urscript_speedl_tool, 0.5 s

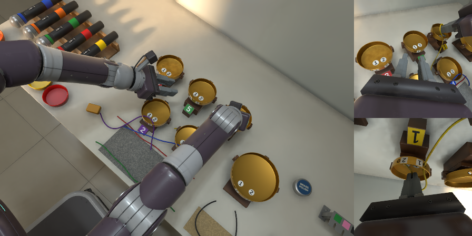R 258 650 304, 45 77 45, -87 25 43, 3. L 41 621 378, 80 57 20, 24 0 -97, 30. Camera 749, 9 91 40, 100 -10 0

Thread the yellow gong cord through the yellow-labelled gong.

speedl(in_tool([0.003, -0.005, -0.021, 0.00, 0.00, 0.00]), a=5) # right
rq_move(255) # right
speedl(in_tool([0.000, 0.000, 0.000, 0.00, 0.00, 0.00]), a=5) # left
rq_move(174) # left
